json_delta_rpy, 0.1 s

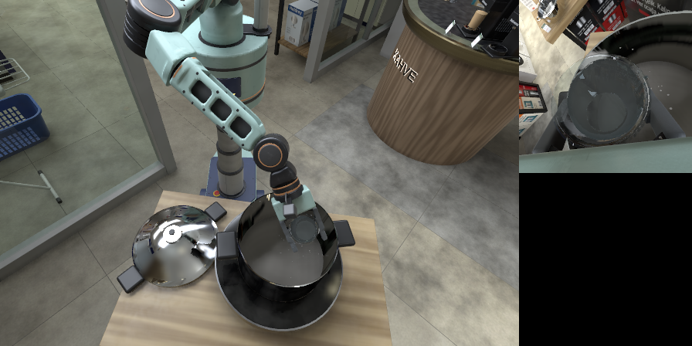R 780 253 220, 61 42 -68, 28 -91 -31, 62. Camera 1029 105 815, -60 5 -80, 1 100 5

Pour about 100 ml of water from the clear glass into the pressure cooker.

{"arm": {"position": {"x": -0.5, "y": -0.9, "z": -8.4}, "rotation": {"roll": 1.7, "pitch": 1.9, "yaw": -2.1}, "grip": 0.66}}
